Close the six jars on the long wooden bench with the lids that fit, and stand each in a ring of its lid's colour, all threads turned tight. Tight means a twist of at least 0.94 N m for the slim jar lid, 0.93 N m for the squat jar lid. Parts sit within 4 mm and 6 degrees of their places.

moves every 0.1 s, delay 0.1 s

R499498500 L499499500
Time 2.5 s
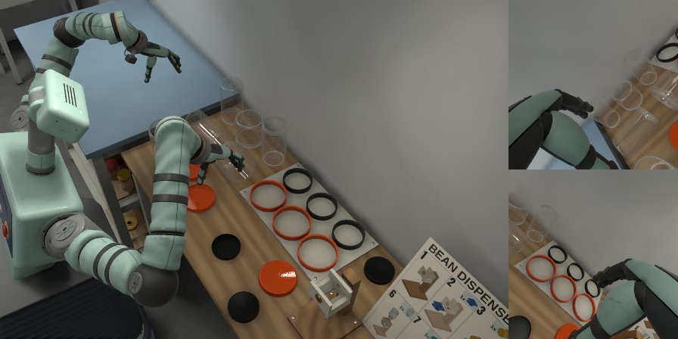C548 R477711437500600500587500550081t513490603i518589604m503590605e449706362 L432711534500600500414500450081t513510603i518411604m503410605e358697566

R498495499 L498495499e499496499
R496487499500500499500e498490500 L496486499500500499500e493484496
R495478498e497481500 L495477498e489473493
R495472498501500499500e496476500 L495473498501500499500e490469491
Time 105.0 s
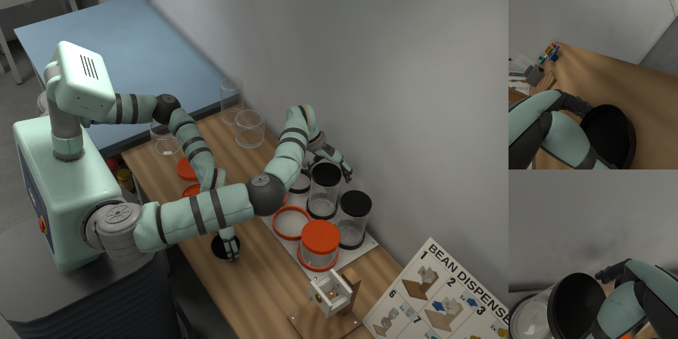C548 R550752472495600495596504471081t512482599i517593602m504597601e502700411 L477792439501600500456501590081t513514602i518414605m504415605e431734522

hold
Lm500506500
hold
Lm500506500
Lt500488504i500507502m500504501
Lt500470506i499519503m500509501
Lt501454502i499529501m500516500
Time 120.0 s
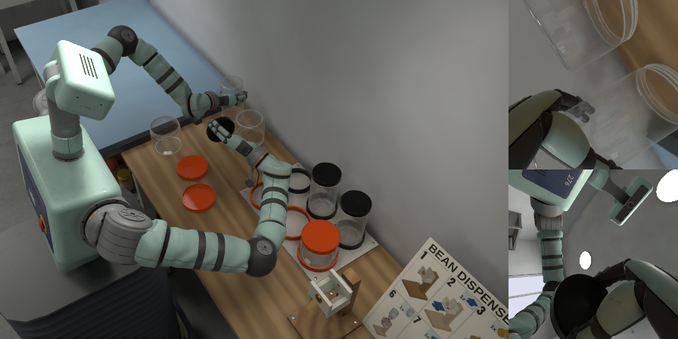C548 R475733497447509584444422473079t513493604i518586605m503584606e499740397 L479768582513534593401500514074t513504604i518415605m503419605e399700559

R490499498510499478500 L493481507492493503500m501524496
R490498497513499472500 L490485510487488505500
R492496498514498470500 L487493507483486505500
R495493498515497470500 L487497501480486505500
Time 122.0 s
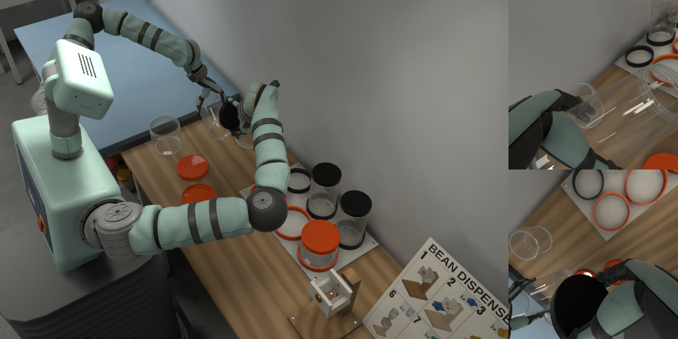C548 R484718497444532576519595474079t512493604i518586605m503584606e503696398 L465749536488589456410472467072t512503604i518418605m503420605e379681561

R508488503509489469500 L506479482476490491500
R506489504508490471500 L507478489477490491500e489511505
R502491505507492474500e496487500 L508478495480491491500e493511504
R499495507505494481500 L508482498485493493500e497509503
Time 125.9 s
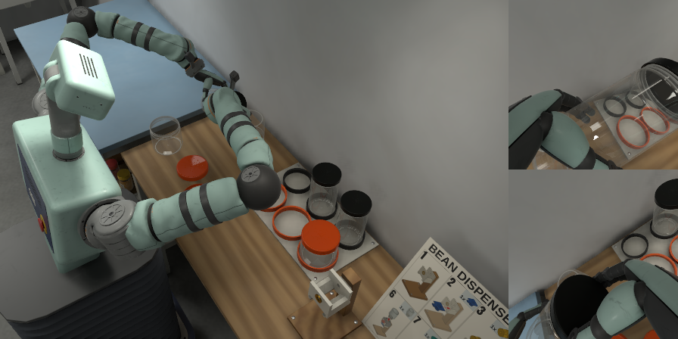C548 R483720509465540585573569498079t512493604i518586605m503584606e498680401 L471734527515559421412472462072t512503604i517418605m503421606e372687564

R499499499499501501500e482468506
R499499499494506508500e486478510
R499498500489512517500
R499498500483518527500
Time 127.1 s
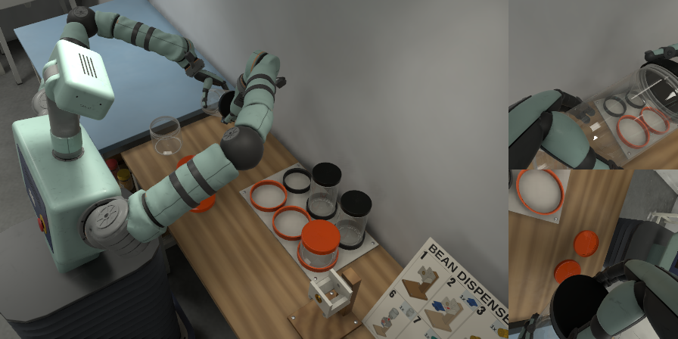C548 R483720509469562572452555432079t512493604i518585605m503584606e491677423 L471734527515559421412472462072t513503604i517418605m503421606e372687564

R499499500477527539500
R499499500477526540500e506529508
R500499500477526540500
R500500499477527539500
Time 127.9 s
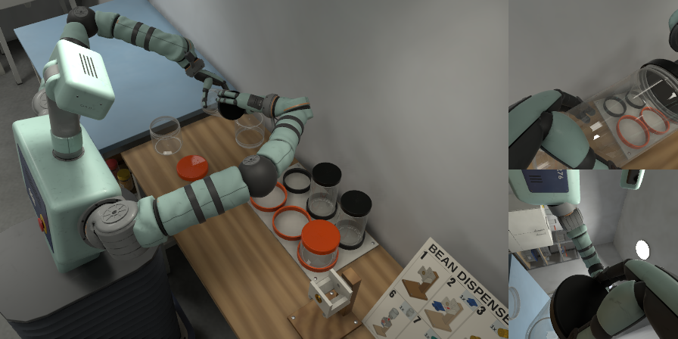C548 R483720509447560560426433501079t512493604i518585605m504584606e499696418 L471734527515559421412472462072t512503604i517418605m503421606e372687564

R499500499477527540500
R499500499477526540500e505501469
R499500499478526539500
R499500499480524535500
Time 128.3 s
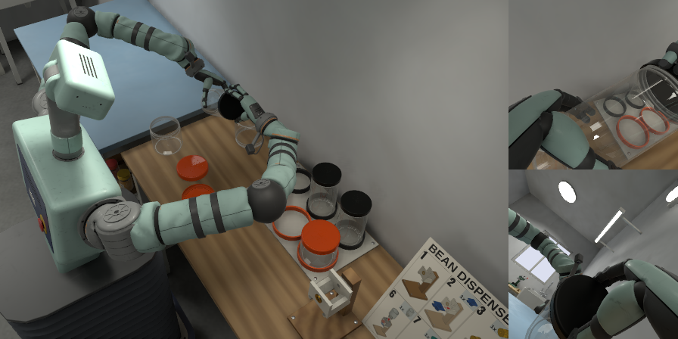C548 R483720509440548564485414549079t512493604i518585605m504584606e503697403 L471734527515559421412472462072t512503604i517418605m503421606e371687564

R499500499482522531500
R500499499484520528500e502516483
R498499499486516525500e500500492
R496499499487514522500e496473502
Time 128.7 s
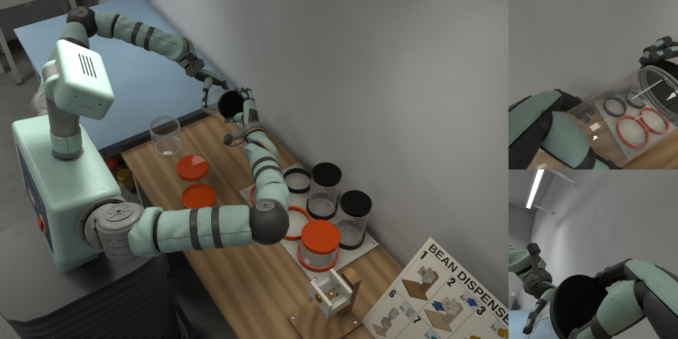C548 R483720509442538572542439567079t512492604i518585605m503584606e504701392 L471734527515559421412472462072t512503604i517418605m503421606e372687564

R497500500487515521500e491453511
R497499501485518525500
R497499502480522531500t504548498e474434525
R496500501477524535500e458421535 Lt505454496m500524497
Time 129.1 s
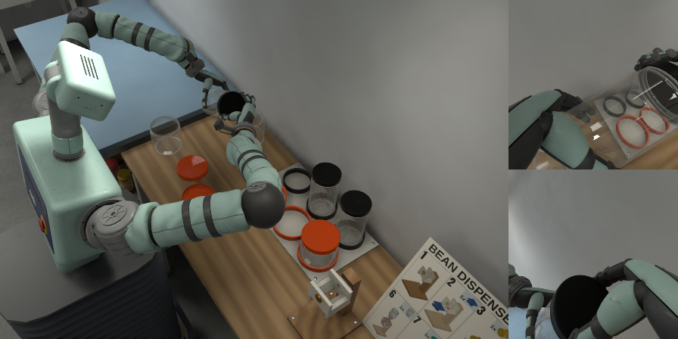C548 R483721509446533577573474563079t511493604i518585605m503584606e500684395 L471735527515559421412472463072t511503604i517418605m503421606e372687564

R495501501476525535500e434413548
R496499501477524534500e418423552
R498496502479523532500t503550497i499469502m500479498e425449542
R500497502481521527500 Lt507454496
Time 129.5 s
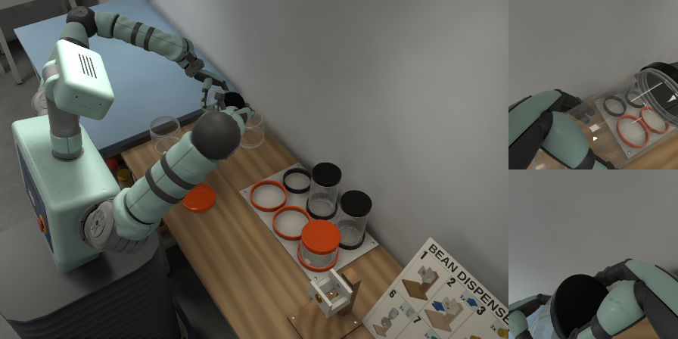C548 R482721509456534583588536531079t512493604i518585605m504584606e475650411 L471735528515559421412472462072t510503604i517418605m502421606e371687564

R500498501486516520500
R500498500491510514500t512550498
R500498500495506507500t517550498m498477498
Rt521550498
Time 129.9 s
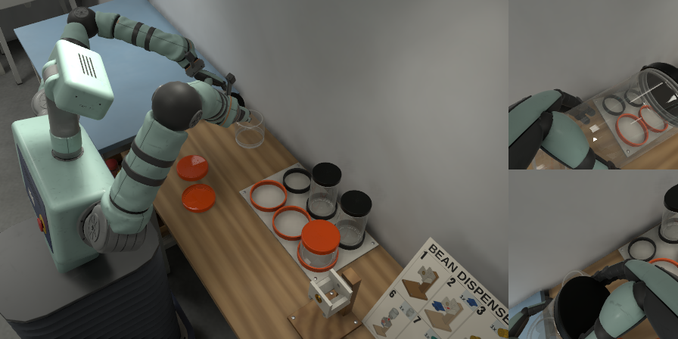C548 R483721509464539585575567501078t500494603i521584606m506586606e462643416 L471735527513559420412470464071t511504604i517418606m502421607e372688564

Rt522550498i495470502m496477498
Rt523550498
R499500501497503503500t523551497
R499499501493507510500
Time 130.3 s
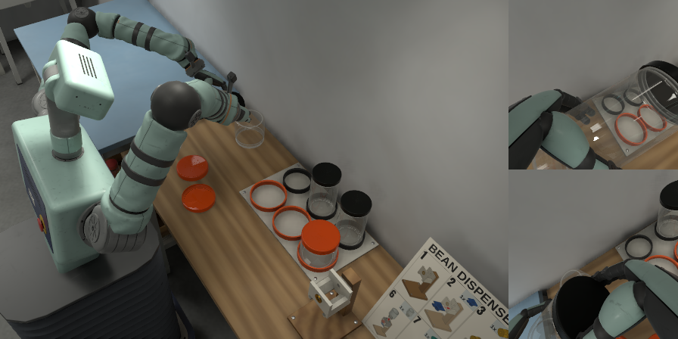C548 R482721510465539585575566500079t504494603i521585606m506585606e461643417 L471735527513558420411470464071t512504604i516419606m502421607e372688564

R499499502492509512500
R499499502494506508500t521552496i494470502m496478498
Rt523552496
Lt502453496i501524501
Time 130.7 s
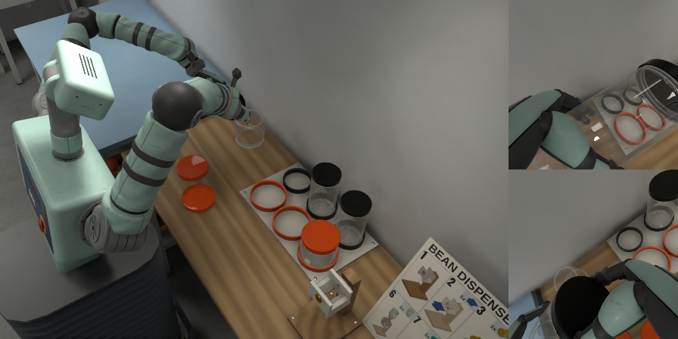C548 R483721510466541585567573491079t506493604i520585606m506585606e462643417 L471735527512558419412469465071t514504604i516419606m501422607e372688564

hold
R499499500499501501500t524552495
R500498500502498496500
R501498500504495492500 Lt500453496m503523496
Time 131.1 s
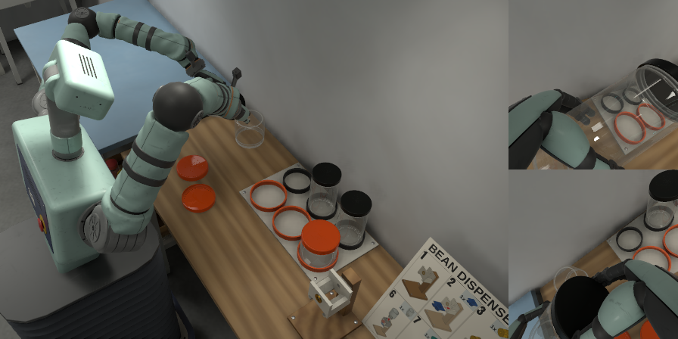C548 R483720510466541584568573492079t509493604i519585606m505585606e462643416 L470735527511558419412469465071t514504604i516419606m501422607e372688564

R501499500505494491500
R500499500505495492500
Rt510552495m499481498
Rt506552495 Lt498453496
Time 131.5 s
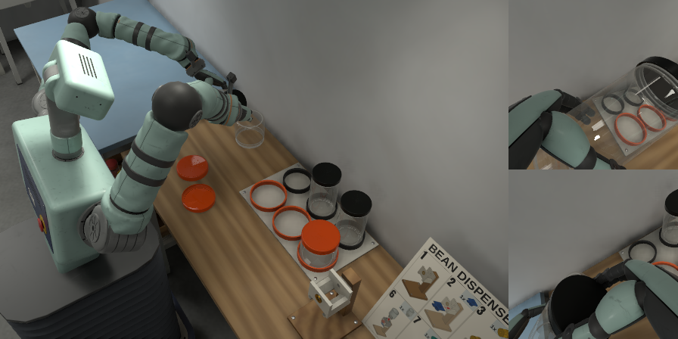C548 R483720510463539584579562505078t521493604i516585605m502583606e461643417 L471734527513558420412469464071t515504604i516419606m502422607e372687564

Rt504552496
Rt503551496 Lt497453496
R500496501498499500500 L502498498501497496500
R504491505494495495500t503551496i500470502m501482498 L505498497497494491500
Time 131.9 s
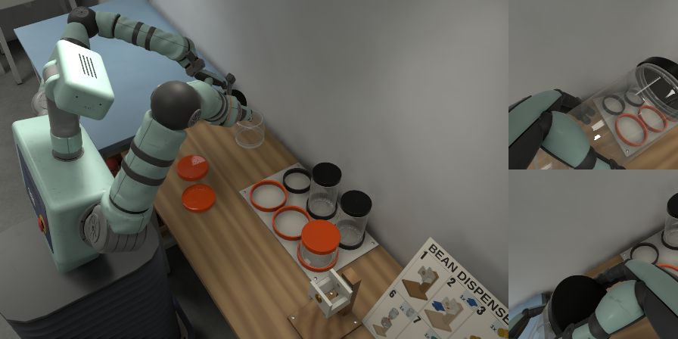C548 R483720510464539585579561506078t519493604i515585605m501583606e461643417 L471734527513558420412470463071t514504605i516419606m503422607e372687564

R508486508491491489500 L509499496493490486500
R511482511488488485500t503551496m501481498e513508500 L512499496489486482500
R512480514485486482500e523514500 L516497495487484479500
R513478516484484479500e526519504 L520497494486482477500
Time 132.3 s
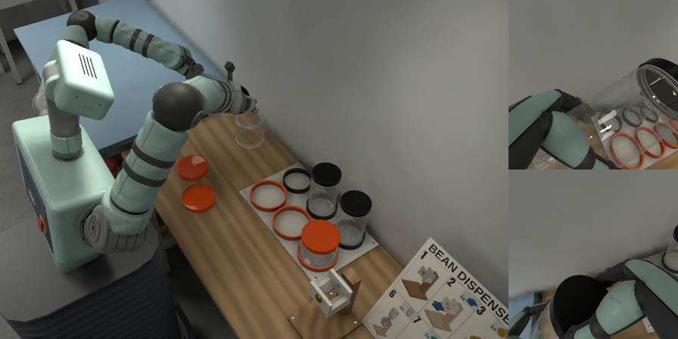C548 R486716512461555574587549510079t516493605i517586605m502584605e463644416 L475734526533545417413480455071t512504604i517419606m503421607e370692565

R513477517483483478500t503551496m501480498e524522511 L522496493484481476500
R512479517483482478500e516521520 L524495493484480475500
R510480517483483478500e503515526 L524494493484480476500
R507483515484484479500 L522493493485482478500
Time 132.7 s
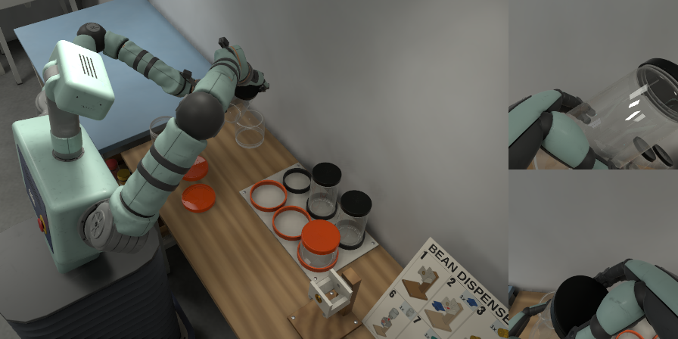C548 R493708519468583546594523525079t514494604i517586605m502584605e472651420 L486732525564509424424494435071t511504604i517419606m503421608e376704567

R505485513486485481500 L520493494487484480500
R504488510489488484500t504550496i500469502m502479498 L517493495489486483500
R503491507493492489500 L513494496492489488500
R501495503497497494500t503550496 L506496496496494494500
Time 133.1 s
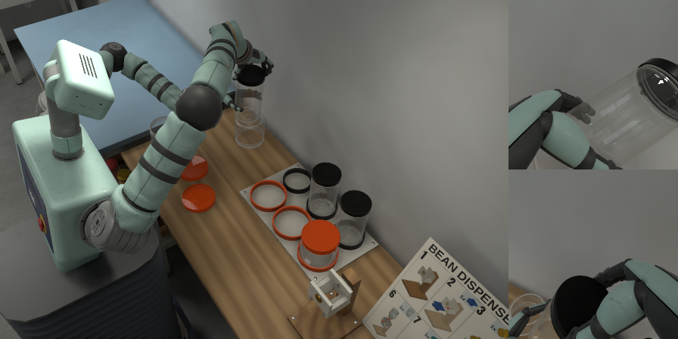C548 R496703524486597521590504544079t514494604i517586605m502584605e469655429 L495729524577473442439498420071t512503605i517419606m503421608e389719564

L501498497
L499498498501499499500
R500498498500500500500t502551496
hold
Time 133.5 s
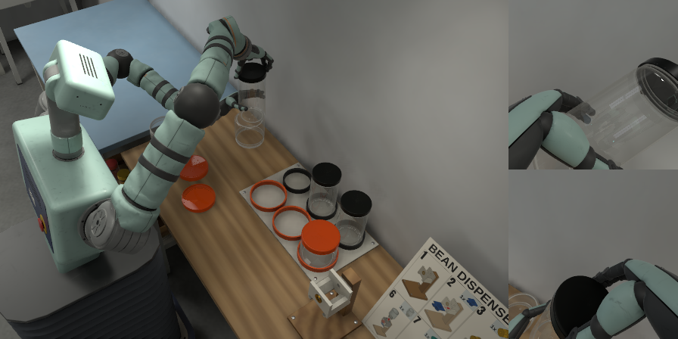C548 R496702525490598518589501546079t513493604i518585605m503584605e468655431 L497728524578467447443498418071t512503605i517418605m503421608e391722562

L500499498
Lt499472500i500515501m501515498
Lt500495501i500503501m500503500
Lt500501500i500500501m500499500
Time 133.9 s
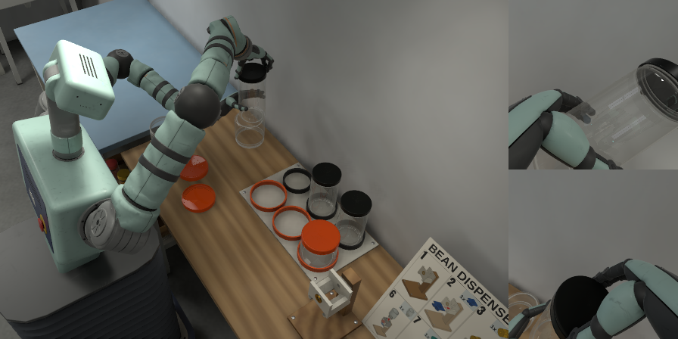C548 R496702525490598517588501547079t512493604i518585605m503584605e469656431 L497728524578467447443498418072t512503605i517418605m503420607e391722562

Lt500501500i500500501
Lt499500501i500501501m500499501
Lt499499501i500502501m500498500
Lt499504499i500498499m500491497
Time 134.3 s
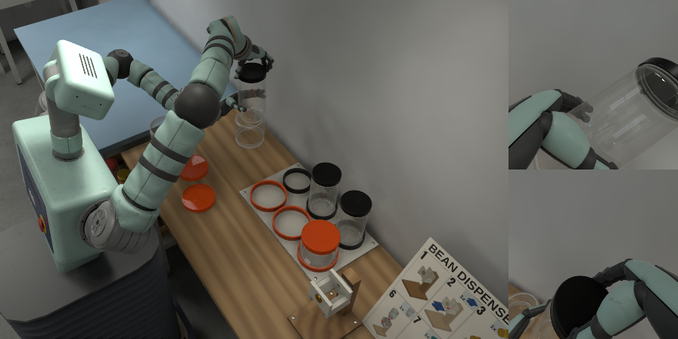C548 R496702525490598517588501547079t512493604i518585605m503584605e469656431 L497728523578467447443498418081t513509603i517411604m503417608e392722562

Lt500510495i501491495m501484492
Rt501550496i499470502 Lt502514491i501486489m501479487
Lt499517487i501481485m500486490
Lt500509493i500489491m500491493
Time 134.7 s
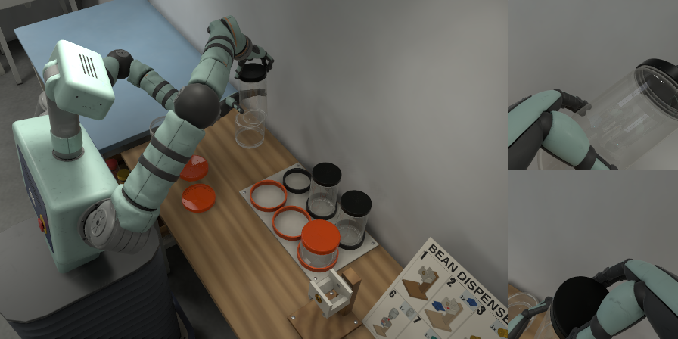C548 R496702525490598517588501547079t512494604i518585605m503584605e469656431 L497728523578467447444498417081t513520599i518403601m504402601e392722562

Lt498503498i500496497m500496498
L497500501t498499501m500498499
L490502505
L481505511503501500500t500499500
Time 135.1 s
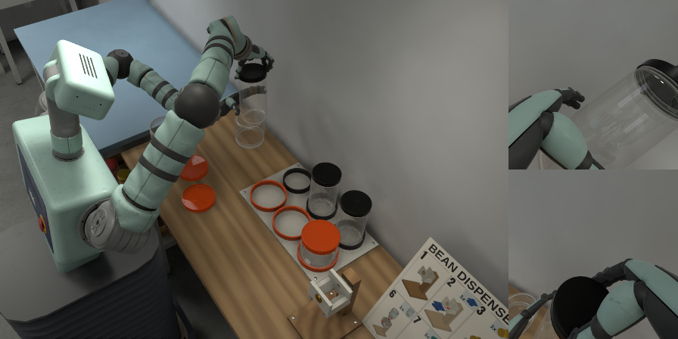C548 R497702525490598517589501547079t512494604i518585606m503584605e469656431 L497728524578467447444499417081t512528593i518393592m503393594e391722562

L472509519511505499500t502500500
R499497499 L470511522520509499500
R499493499500499500500 L479508519528511499500
R501492498499496501500 L491506515534512499500
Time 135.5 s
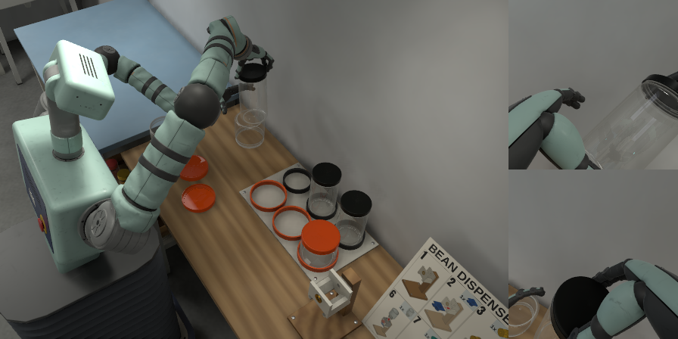C548 R496702525490598518589501547079t512494604i518585606m503584605e468656431 L486733531574476437438512422081t513528593i518393593m503393594e378721566

R504494496497491502500 L499506512536511500500
R508499493496487504500 L504507511536509501500e506480500
R513508490496485504500 L506507511536508502500e511478499
R518515486497485503500 L507507511537508502500e515476497
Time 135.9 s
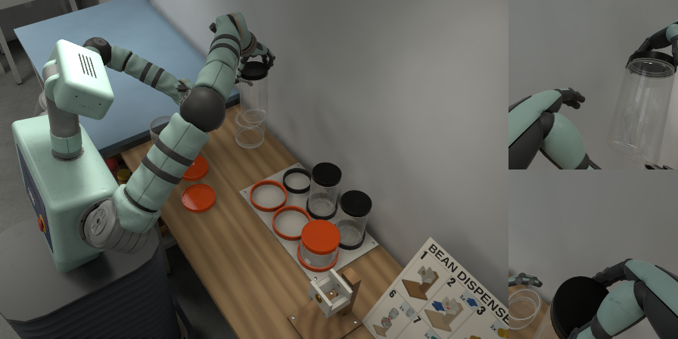C548 R498700524485598512582506557079t512494604i518585606m503584605e473659430 L484738537563514423427547449081t513528593i518393593m503393594e375713567

R521519483498485503500 L508508511537508504500e516476496
R523521481499486503500 L509508510536507506500e518474494
R524523481500487502500 L509510510536507508500e523470491
R524522481501487501500 L510509510535508510500
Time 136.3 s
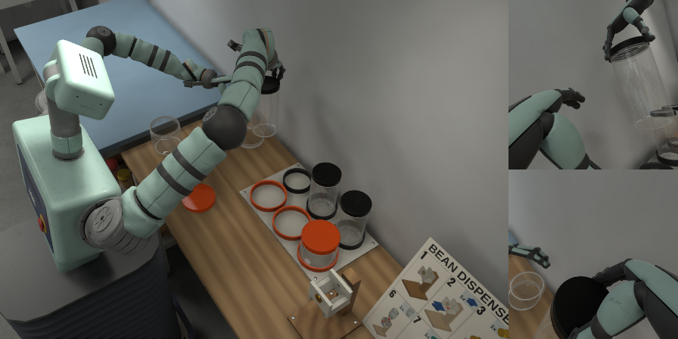C548 R507709517479598504567512574079t512494604i518585606m503584605e483667425 L488744543552557436420559489081t513528593i518393593m503393594e381703566

R524524481501487501500i498471502m502478498 L510510510534509512500
R524523481501488501500 L510511509533510515500
R524523481502488500500 L509511508531512518500
R524523481503488499500 L508510505527514519500e543484471
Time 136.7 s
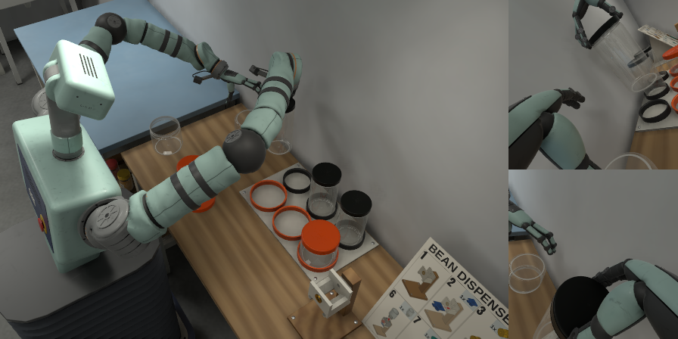C548 R518720510476597501551512585079t512494604i518585605m504584605e492677419 L492751550531590469413540528081t513528593i518393593m503393594e394688558

R523523481503489499500e508515496 L505511501522515519500e538500476
R520523483503489498500e510524493 L502513499516512515500e531510482
R517521485504488496500e512532491 L499514499508507508500e517514493
R513524488504489496500e509528493 L498512498503502503500e507515501
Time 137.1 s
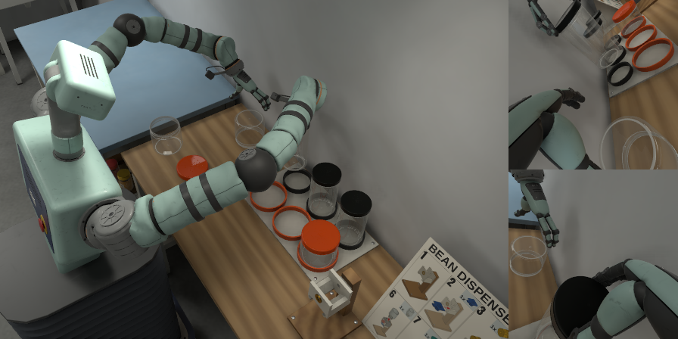C548 R529731502478598501535507594079t512494604i518585605m504584605e498687414 L494756553503600498415503553081t513528593i518393593m503393594e409684548

R506524494504492497500e506522498 L498506498
R500521497503495498500
R498515498
R498508499500499499500
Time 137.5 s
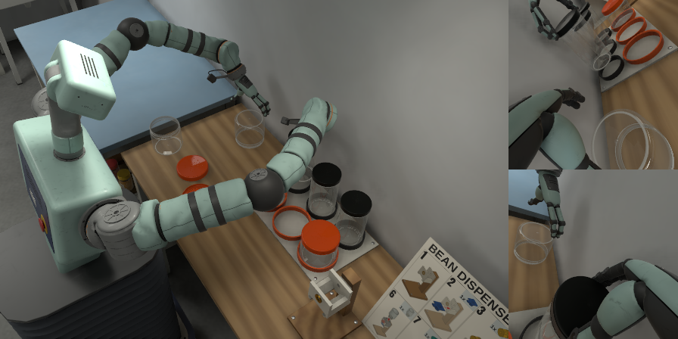C548 R533742499482598504522500598079t512494604i518585605m504584605e501696410 L493760552500600500416500555081t513528593i518393593m503393594e410687549

R498503500
hold
hold
hold
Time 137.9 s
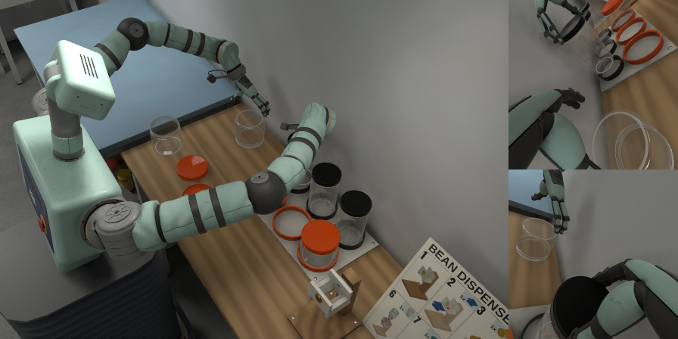C548 R533745499483598504521500598079t512494604i518585605m504584605e501698410 L493760552500600500416500555081t513528593i518393593m503393594e410687549

L499498499
hold
R498497499
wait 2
R499500499500500502500
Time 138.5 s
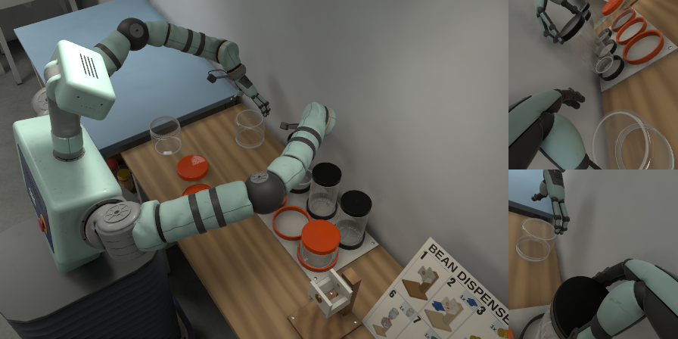C548 R533745499483598504521500598079t512494604i518585605m504584605e501697410 L493760552500600500416500555081t513528593i518393593m503393594e410687549

R499503499501500505500
R499504499501500506500
R500504498500500505500
R499505499
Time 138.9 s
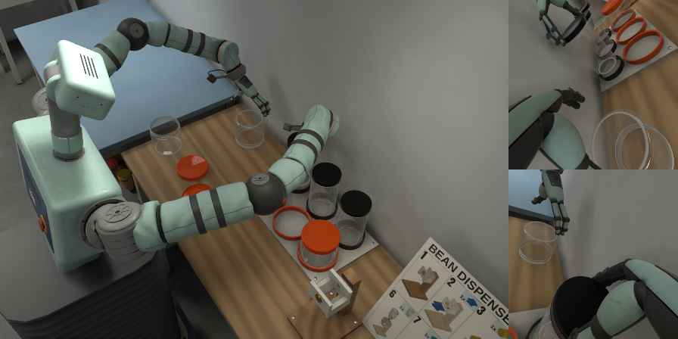C548 R533746499476597505521501598079t512494604i518585605m504584605e502700411 L493760552500600500416500555081t513528593i518393593m503393594e410687549

R498507499e500513504
R498507499
R499507499
R499507499
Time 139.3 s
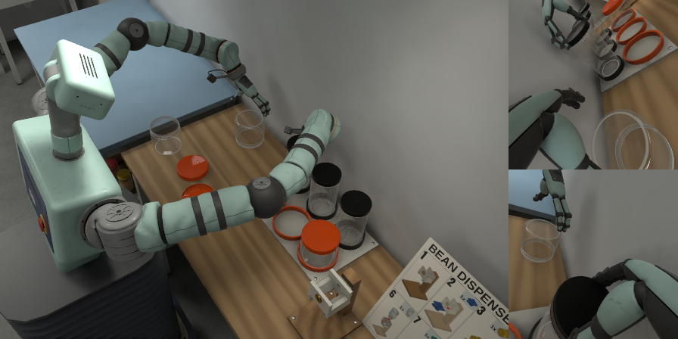C548 R533750499475597504521501598079t512494604i518585605m504584605e502703412 L493760552500600500416500555081t513528593i518393593m503393594e410687549

R498505499
hold
hold
Rt501538501i498479503m501483500
Rt500513502i499493501m500494500
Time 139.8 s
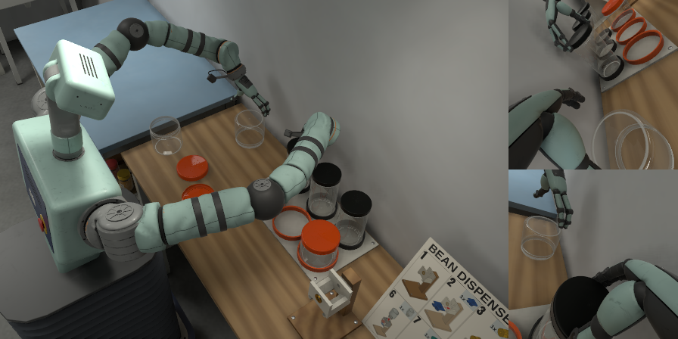C548 R533752499475597504521501598079t512494604i518585605m504584605e502705412 L493760552500600500416500555081t513528593i518393593m503393594e410687549

Rt500499500i500501500m500501500
R499499499t500499500m500501500
Rt500499500i500501500m500501500
Rt500499500i500501500m500502500
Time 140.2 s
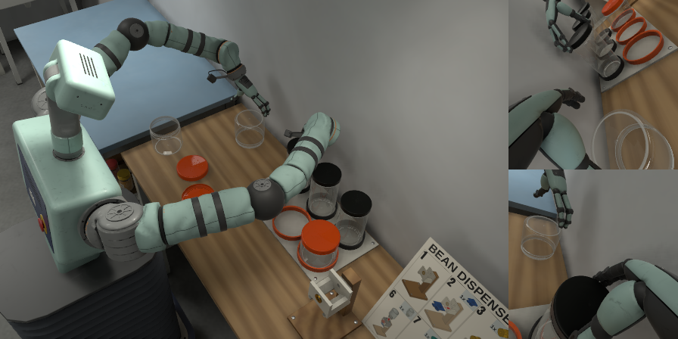C548 R533752499475597504521501598081t511490603i518588605m503587605e502705412 L493760552500600500416500555081t513528593i518393593m503393594e410687549

Rt501497498i500505497m500507498
Rt501489494i500512492m500512495
Rt501485492i500520487m500515492
Rt500485491i500517487m500514491
Ri500508494m500510493
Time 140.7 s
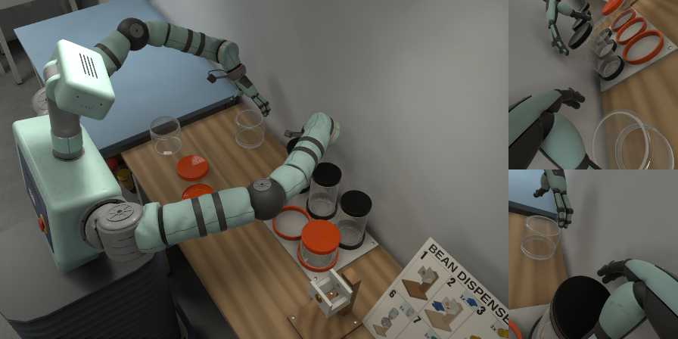C548 R533752499475597504521501598081t512478597i518603596m503600599e502705412 L493760552500600500416500555081t513528593i518393593m503393594e410687549

Rt500496496
R498497499m500502498
R498490499
R496482499499500500500
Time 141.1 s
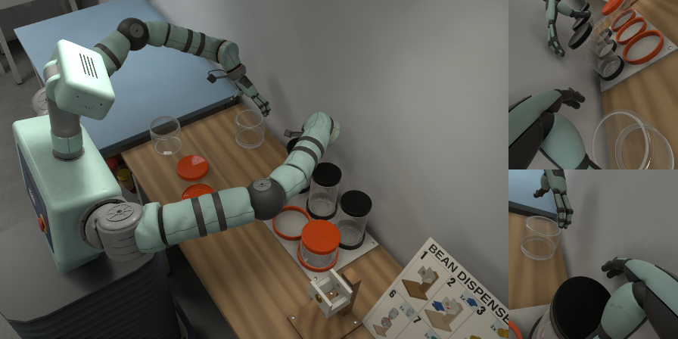C548 R533752499475597504521501598081t513472592i518607593m503608594e502705412 L493760552500600500416500555081t513528593i518393593m503393594e410687549

R486477502495499498500
R473478506491498495500
R458492509491498493500
R447509511493498493500e495481505
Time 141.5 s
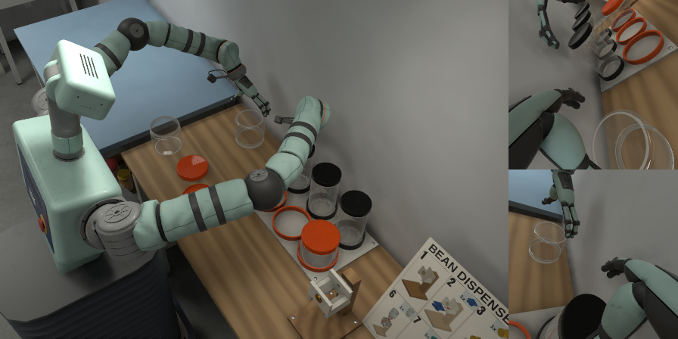C548 R525744501480598495520509598081t513472592i518607593m503608594e501698413 L493760552500600500416500555081t513528593i518393593m503393594e410687549

R443517511496497494500
R443519511497497494500
R444519510499497494500
R444519510500497494500
